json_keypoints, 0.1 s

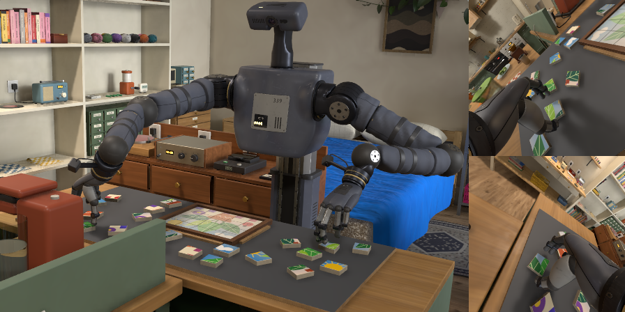R 661 -261 46, 0 0 -100, -20 -98 0, 60, tips 15 9 124, 24 84 125, 6 84 125, -10 40 66, -22 39 59. L 423 330 47, 9 -2 -100, -97 21 -9, 57, tips 15 -11 124, 24 -82 125, 6 -83 125, -10 -40 66, -21 -39 59. Base. Camera 1719 781 540, -85 -48 -22, -50 87 3
{"right": {"points": [661.0, -260.1, 166.0, 669.0, -221.6, 45.8, 652.8, -299.8, 46.1], "thumb": [15.3, 9.3, 124.2], "index": [23.8, 84.0, 125.2], "middle": [6.0, 84.4, 125.4], "ring": [-10.2, 39.9, 66.1], "little": [-21.6, 38.9, 59.5]}, "left": {"points": [412.1, 332.6, 166.7, 385.3, 337.8, 43.8, 459.9, 322.1, 50.6], "thumb": [15.2, -10.9, 124.3], "index": [23.8, -82.2, 125.3], "middle": [5.8, -82.7, 125.4], "ring": [-9.6, -39.8, 66.2], "little": [-20.9, -39.2, 59.2]}, "base": [0.0, 0.0, 0.000]}

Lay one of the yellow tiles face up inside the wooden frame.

{"right": {"points": [661.4, -260.0, 166.0, 669.5, -221.3, 45.8, 653.2, -299.9, 46.1], "thumb": [15.2, 8.9, 124.2], "index": [23.8, 83.8, 125.2], "middle": [6.8, 84.3, 125.4], "ring": [-10.4, 39.9, 65.8], "little": [-21.5, 38.7, 59.7]}, "left": {"points": [422.0, 331.3, 165.9, 385.9, 337.6, 45.4, 461.5, 324.4, 46.5], "thumb": [15.3, -10.5, 124.2], "middle": [5.8, -82.6, 125.4], "ring": [-9.7, -39.7, 66.2], "little": [-21.5, -39.1, 58.9]}}
